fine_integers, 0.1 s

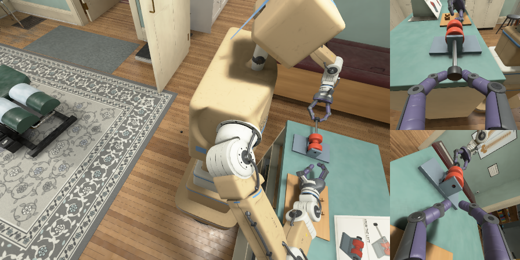R 396 -1 921, 23 95 -20, 57 4 82, 12, tips 0 -15 146, 0 14 146. L 407 294 911, -2 -89 -46, -100 3 0, 20, tips 0 18 145, 0 -18 146. Base. Camera 8 -492 1656, -19 54 -82, 93 35 2
39562,-144,92121,-8975,-20981,-18356,1222,0,-1489,14576,0,1393,14624,40741,29428,91122,15331,-15687,9220,2028,0,1840,14489,0,-1848,14555,0,0,0

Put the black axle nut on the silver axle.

39577,-136,92116,-8970,-20989,-18361,1285,0,-1507,14581,0,1476,14607,40595,27246,91246,15325,-15682,9237,533,0,-738,13202,0,1672,12743,14,13,0
